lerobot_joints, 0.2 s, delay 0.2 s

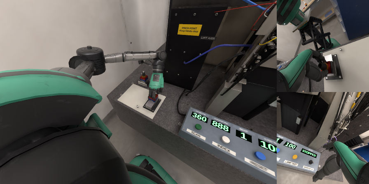R joints 25 120 -17 126 93 -41 36, 455 -360 991, 0 0 -100, 100 0 0, 96, tips 15 -12 123, 21 106 124, 4 106 125, -13 107 122, -28 104 102. L joints 87 58 -93 83 114 -98 -127, 436 303 807, 1 0 -100, 88 48 1, 23, tips 16 -29 124, 24 -66 125, 6 -67 125, -10 -43 56, -22 -42 51. Torso joints 209. Base. Head 45 41. Camera 131 60 1256, 42 54 -73, 70 -71 -12
{"right_j1.pos": 25.0, "right_j2.pos": 120.2, "right_j3.pos": -17.2, "right_j4.pos": 125.8, "right_j5.pos": 93.0, "right_j6.pos": -41.3, "right_j7.pos": 35.7, "right_grip.pos": 100, "right_thumb_x.pos": 14.9, "right_thumb_y.pos": -12.0, "right_thumb_z.pos": 123.1, "right_index_x.pos": 21.1, "right_index_y.pos": 105.6, "right_index_z.pos": 124.2, "right_middle_x.pos": 3.9, "right_middle_y.pos": 106.3, "right_middle_z.pos": 125.3, "right_ring_x.pos": -12.5, "right_ring_y.pos": 106.7, "right_ring_z.pos": 121.6, "right_little_x.pos": -28.2, "right_little_y.pos": 104.3, "right_little_z.pos": 102.2, "left_j1.pos": 87.3, "left_j2.pos": 57.8, "left_j3.pos": -92.8, "left_j4.pos": 83.0, "left_j5.pos": 114.3, "left_j6.pos": -97.8, "left_j7.pos": -126.7, "left_grip.pos": 24, "left_thumb_x.pos": 15.6, "left_thumb_y.pos": -28.6, "left_thumb_z.pos": 123.8, "left_index_x.pos": 24.4, "left_index_y.pos": -65.6, "left_index_z.pos": 125.0, "left_middle_x.pos": 5.9, "left_middle_y.pos": -67.0, "left_middle_z.pos": 125.1, "left_ring_x.pos": -10.0, "left_ring_y.pos": -42.7, "left_ring_z.pos": 56.1, "left_little_x.pos": -21.7, "left_little_y.pos": -41.7, "left_little_z.pos": 51.1, "t1.pos": 209.0, "forward.pos": 0.0, "left.pos": 0.0, "turn_left.pos": 0.0, "pan.pos": 45.0, "tilt.pos": 40.7}

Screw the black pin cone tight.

{"right_j1.pos": 25.0, "right_j2.pos": 120.2, "right_j3.pos": -17.2, "right_j4.pos": 125.8, "right_j5.pos": 93.0, "right_j6.pos": -41.3, "right_j7.pos": 35.8, "right_grip.pos": 100, "right_thumb_x.pos": 14.9, "right_thumb_y.pos": -12.0, "right_thumb_z.pos": 123.1, "right_index_x.pos": 21.1, "right_index_y.pos": 105.6, "right_index_z.pos": 124.3, "right_middle_x.pos": 3.9, "right_middle_y.pos": 106.3, "right_middle_z.pos": 125.3, "right_ring_x.pos": -12.6, "right_ring_y.pos": 106.7, "right_ring_z.pos": 121.6, "right_little_x.pos": -28.2, "right_little_y.pos": 104.3, "right_little_z.pos": 102.2, "left_j1.pos": 87.9, "left_j2.pos": 54.0, "left_j3.pos": -93.3, "left_j4.pos": 83.0, "left_j5.pos": 108.2, "left_j6.pos": -104.3, "left_j7.pos": -138.7, "left_grip.pos": 8, "left_thumb_x.pos": 15.5, "left_thumb_y.pos": -56.1, "left_thumb_z.pos": 113.0, "left_index_x.pos": 22.4, "left_index_y.pos": -52.8, "left_index_z.pos": 121.1, "left_middle_x.pos": 5.6, "left_middle_y.pos": -52.8, "left_middle_z.pos": 119.2, "left_ring_x.pos": -10.5, "left_ring_y.pos": -42.2, "left_ring_z.pos": 56.4, "left_little_x.pos": -21.1, "left_little_y.pos": -41.3, "left_little_z.pos": 51.2, "t1.pos": 209.2, "forward.pos": 0.0, "left.pos": -0.1, "turn_left.pos": 0.0, "pan.pos": 44.9, "tilt.pos": 40.7}
